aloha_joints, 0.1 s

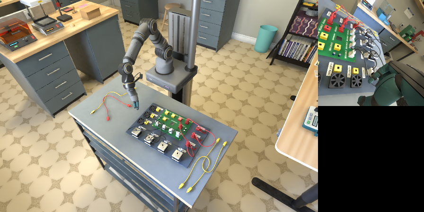R joints 6 23 19 93 23 43 -57, 523 158 962, -5 -4 -100, 59 81 -6, 20, tips 13 16 104, 13 62 105, 5 37 63. Torso joints 506. Base. Camera 1003 756 1758, -51 -45 -73, -62 78 -5
[0.105, 0.409, 0.339, 1.616, 0.400, 0.752, -0.997, 0.25, 0.013, 0.016, 0.104, 0.013, 0.062, 0.105, 0.005, 0.037, 0.063, 0.506, 0.000, 0.000, 0.000]

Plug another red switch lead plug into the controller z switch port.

[0.183, 0.454, 0.285, 1.605, 0.417, 0.761, -0.988, 0.26, 0.013, 0.016, 0.104, 0.013, 0.062, 0.105, 0.005, 0.037, 0.063, 0.506, 0.000, 0.000, 0.000]
